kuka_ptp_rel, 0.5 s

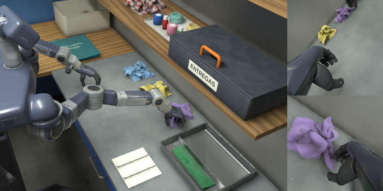R joints -34 74 89 40 -81 -41 2, 718 -87 26, 1 0 -100, 99 -14 1, 38, tips 15 20 124, 21 73 125, 4 74 125, -13 74 122, -27 76 109. L joints 94 96 -111 122 71 -27 17, 402 298 103, 8 -3 -100, -94 34 -9, 48, tips 15 -15 124, 21 -78 125, 4 -79 125, -13 -79 121, -28 -80 109. Torso joints 549. Base. Camera 13 -1054 1126, 37 69 -62, 89 -45 4

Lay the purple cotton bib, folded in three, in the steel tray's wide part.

R: PTP_REL {A1 0.51, A2 -0.90, A3 -0.34, A4 -1.18, A5 -0.16, A6 0.54, A7 1.01}
L: GRIP(47.8)
